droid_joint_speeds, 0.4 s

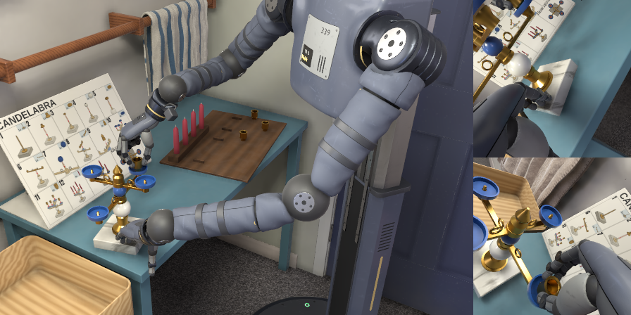R joints 9 45 -30 117 15 -72 52, 477 -268 181, 0 1 -100, 99 -17 0, 18, tips 18 30 124, 24 61 125, 6 64 125, -10 43 56, -22 41 51. L joints 31 0 -42 49 66 -46 -76, 526 -67 32, 12 -16 -98, -13 98 -17, 96, tips 15 12 123, 21 -106 124, 4 -107 126, -13 -107 122, -28 -104 102. Torso joints 847. Base. Camera 735 935 882, -36 -79 -49, -91 40 3

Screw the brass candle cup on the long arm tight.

[0.01, 0.00, 0.00, 0.01, 0.00, -0.01, 0.00, 0.78, -0.018, -0.058, 0.018, 0.005, 0.027, 0.006, 0.002, 0.031, 0.011, 0.000, 0.000, 0.000, 0.000, 0.000, 0.000, 0.00, 0.00, 0.00, 0.00, 0.00, 0.00, 0.00, 0.00, 0.000, 0.000, 0.000, 0.000, 0.000, 0.000, 0.000, 0.000, 0.000, 0.000, 0.000, 0.000, 0.000, 0.000, 0.000, 0.000, 0.000, 0.000, 0.000]
